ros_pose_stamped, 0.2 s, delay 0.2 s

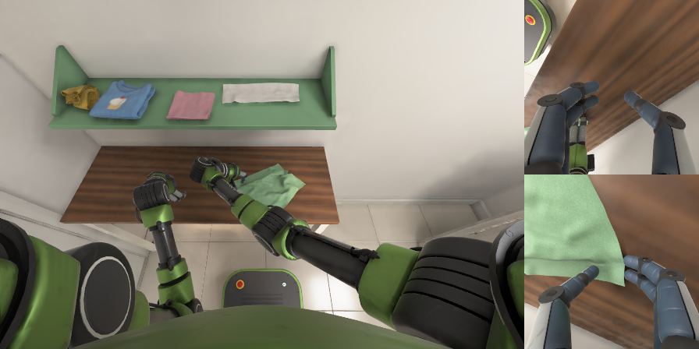R 533 117 827, 10 -17 -98, -45 87 -20, 34, tips 0 -26 146, 12 25 146, -12 25 147. L 458 340 922, 31 -5 -95, 77 60 22, 35, tips 0 27 145, 12 -25 146, -12 -25 147. Base. Camera 101 2 1617, 52 0 -85, 0 -100 0
right_pose: {position: {x: 0.5333, y: 0.1166, z: 0.8270}, orientation: {x: -0.237, y: 0.966, z: -0.095, w: 0.029}}
right_gripper: {position: 0.0343}
right_thumb: {thumb_x: 0.0000, thumb_y: -0.0263, thumb_z: 0.1457}
right_index: {index_x: 0.0115, index_y: 0.0250, index_z: 0.1464}
right_middle: {middle_x: -0.0115, middle_y: 0.0253, middle_z: 0.1468}
left_pose: {position: {x: 0.4578, y: 0.3399, z: 0.9217}, orientation: {x: 0.444, y: 0.882, z: 0.047, w: 0.150}}
left_gripper: {position: 0.0350}
left_thumb: {thumb_x: 0.0000, thumb_y: 0.0268, thumb_z: 0.1455}
left_index: {index_x: 0.0115, index_y: -0.0252, index_z: 0.1463}
left_middle: {middle_x: -0.0115, middle_y: -0.0253, middle_z: 0.1468}
base: {forward: 0.0000, left: 0.0000, turn_left: 0.000}

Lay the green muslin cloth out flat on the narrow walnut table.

right_pose: {position: {x: 0.5314, y: 0.1238, z: 0.8308}, orientation: {x: -0.237, y: 0.966, z: -0.095, w: 0.029}}
right_gripper: {position: 0.0346}
right_thumb: {thumb_x: 0.0000, thumb_y: -0.0268, thumb_z: 0.1458}
right_index: {index_x: 0.0115, index_y: 0.0259, index_z: 0.1463}
right_middle: {middle_x: -0.0115, middle_y: 0.0254, middle_z: 0.1468}
left_pose: {position: {x: 0.4578, y: 0.3417, z: 0.9217}, orientation: {x: 0.444, y: 0.882, z: 0.047, w: 0.150}}
left_gripper: {position: 0.0186}
left_thumb: {thumb_x: 0.0000, thumb_y: 0.0148, thumb_z: 0.1455}
left_index: {index_x: 0.0115, index_y: -0.0142, index_z: 0.1463}
left_middle: {middle_x: -0.0115, middle_y: -0.0133, middle_z: 0.1468}
base: {forward: 0.0000, left: -0.0001, turn_left: 0.000}
